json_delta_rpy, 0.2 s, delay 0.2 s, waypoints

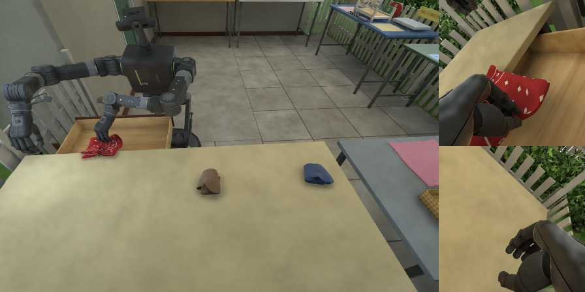R 675 -330 266, 8 2 -100, 97 21 9, 30, tips 15 25 125, 21 69 126, 4 69 125, -12 70 122, -28 72 109. L 469 -194 116, 14 -7 -99, -89 43 -16, 0, tips 15 -39 126, 21 -53 127, 4 -52 126, -12 -47 122, -28 -49 109. Base. Camera 1242 434 902, -69 -1 -72, -3 100 2

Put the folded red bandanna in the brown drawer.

{"right": {"position": {"x": -0.1, "y": -0.1, "z": 0.4}, "grip": 0.32, "thumb": {"thumb_x": 0.1, "thumb_y": -0.8, "thumb_z": -0.4}, "index": {"index_x": -0.7, "index_y": -0.5, "index_z": 0.9}, "middle": {"middle_x": 0.0, "middle_y": -0.3, "middle_z": 0.0}, "little": {"little_x": -0.4, "little_y": 0.0, "little_z": 0.5}}, "left": {"position": {"x": -41.7, "y": -5.5, "z": -47.9}, "rotation": {"roll": -1.5, "pitch": -3.0, "yaw": 0.0}, "thumb": {"thumb_x": 0.3, "thumb_y": -10.3, "thumb_z": -3.3}, "index": {"index_x": -0.7, "index_y": 7.9, "index_z": -2.2}, "middle": {"middle_x": 0.2, "middle_y": 3.5, "middle_z": -1.7}, "little": {"little_x": 0.1, "little_y": 0.0, "little_z": 0.0}}, "base": {"forward": 0.0, "left": 0.2, "turn_left": 0.0}}
